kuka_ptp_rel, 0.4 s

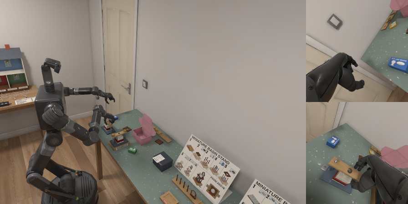R joints 40 2 -65 96 9 -87 54, 422 110 98, 1 3 -100, 96 26 1, 40, tips 15 20 124, 24 74 125, 6 74 125, -10 40 66, -22 40 58. L joints 5 60 -8 106 37 -43 15, 499 422 152, 35 13 -93, -93 17 -32, 32, tips 15 -14 124, 15 -79 125, 6 -43 74, -10 -40 66, -21 -39 59. Torso joints 388. Base. Camera 194 -1417 1167, 35 81 -47, 93 -36 8

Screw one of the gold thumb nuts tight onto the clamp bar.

R: PTP_REL {A1 2.89, A2 2.45, A3 2.15, A4 7.61, A5 1.85, A6 -5.62, A7 -0.13}
R: GRIP(39.3)
R: SET_little({little_x 0.9, little_y -1.0, little_z 0.8})
L: PTP_REL {A1 0.01, A2 -0.06, A3 -0.02, A4 0.05, A5 -0.12, A6 -0.06, A7 0.04}
L: GRIP(32.2)
